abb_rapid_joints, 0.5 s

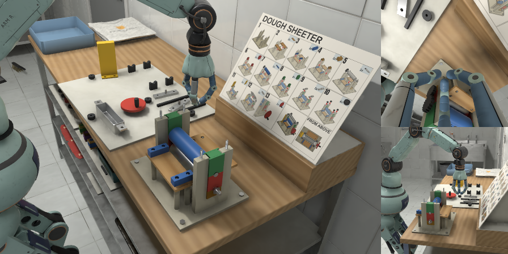R joints 24 34 77 2 63 53, 523 -238 150, -1 -1 -100, 21 -98 1, 11, tips 0 -16 144, 11 7 143, -11 6 143. Torso joints 280. Base. Camera 13 -978 660, 46 69 -56, 84 -54 2
MoveAbsJ [24.0,33.5,76.7,2.5,62.8,53.1], vmax, fine, tool0;
g_MoveTo 11.3;
Set_thumb [0.0,-15.7,143.8];
Set_index [11.4,6.5,143.1];
Set_middle [-10.6,6.1,143.0];
Set_torso [280.0];
Set_base [0.0,0.0,0.0];

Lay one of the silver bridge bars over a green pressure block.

MoveAbsJ [10.2,36.7,80.2,1.4,55.9,61.1], vmax, fine, tool0;
g_MoveTo 9.1;
Set_thumb [0.0,-15.3,146.6];
Set_index [13.0,8.2,146.5];
Set_middle [-13.0,7.6,146.3];
